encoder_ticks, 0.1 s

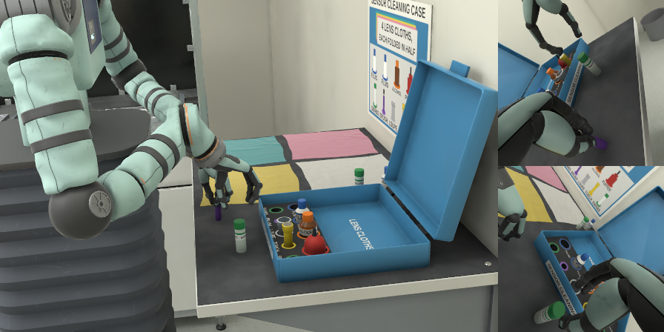R joints 5 24 -49 120 22 -89 65, 306 -63 112, 0 0 -100, 95 33 0, 41, tips 12 13 105, 18 66 105, 4 66 105. L joints 11 42 -63 114 27 -55 41, 268 95 50, 0 0 -100, -69 72 0, 5, tips 13 -30 104, 17 -44 105, 3 -51 105. Torso joints 458. Base. Camera 224 -1177 591, 9 94 -34, 99 -12 -7
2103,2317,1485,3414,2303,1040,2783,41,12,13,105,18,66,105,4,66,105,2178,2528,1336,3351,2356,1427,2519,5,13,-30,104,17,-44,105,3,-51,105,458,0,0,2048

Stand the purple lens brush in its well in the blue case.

2103,2317,1485,3414,2303,1040,2783,41,12,13,105,18,66,105,4,66,105,2178,2528,1336,3351,2357,1427,2519,0,14,-37,102,17,-41,103,3,-47,104,458,0,0,2048
